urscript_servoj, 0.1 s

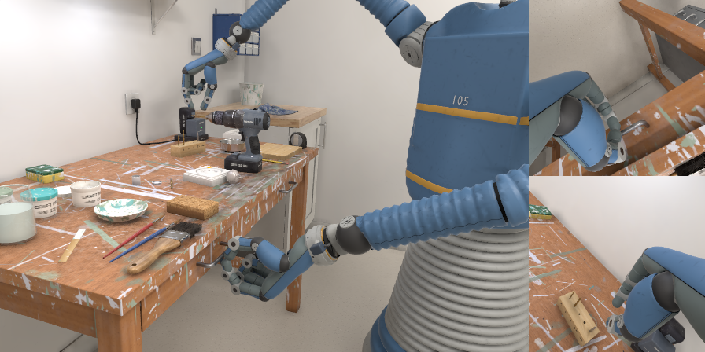R joints 147 32 -24 91 -5 -5 -12, 693 -748 304, 5 -4 -100, 90 -43 6, 7, tips 26 51 198, 29 99 200, 10 70 120, -18 65 106. L joints 58 28 85 74 1 7 67, 842 -1 27, 69 -71 14, -10 10 99, 0, tips 29 -64 174, 34 -86 178, 11 -72 105, -19 -68 93. Torso joints 216. Camera 1142 853 480, -41 -87 -27, -91 41 3
servoj([2.5606, 0.5565, -0.4208, 1.5842, -0.0836, -0.0955, -0.2021]) # right
rq_move(243) # right
set_thumb([0.026, 0.051, 0.198]) # right
set_index([0.029, 0.099, 0.200]) # right
set_middle([0.010, 0.070, 0.120]) # right
set_ring([-0.018, 0.065, 0.106]) # right
servoj([1.0096, 0.4881, 1.4904, 1.2973, 0.0249, 0.1229, 1.1762]) # left
rq_move(255) # left
set_thumb([0.029, -0.064, 0.174]) # left
set_index([0.034, -0.086, 0.178]) # left
set_middle([0.011, -0.072, 0.105]) # left
set_ring([-0.019, -0.068, 0.093]) # left
set_torso([0.216])

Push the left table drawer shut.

rq_move(242) # right
servoj([1.0141, 0.4814, 1.4858, 1.2903, 0.0281, 0.1211, 1.1770]) # left
set_thumb([0.029, -0.064, 0.175]) # left
set_index([0.034, -0.085, 0.177]) # left
set_middle([0.011, -0.072, 0.104]) # left
